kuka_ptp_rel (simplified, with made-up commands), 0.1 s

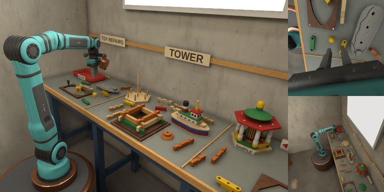R joints -47 -11 110 0 81 91, 391 352 160, 0 -1 -100, 69 72 -1, 26. Base. Camera 155 -1129 636, 36 85 -40, 93 -38 4

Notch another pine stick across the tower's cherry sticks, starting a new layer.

PTP_REL {A1 -2.05, A2 1.15, A3 -0.57, A4 0.12, A5 -0.90, A6 4.48}
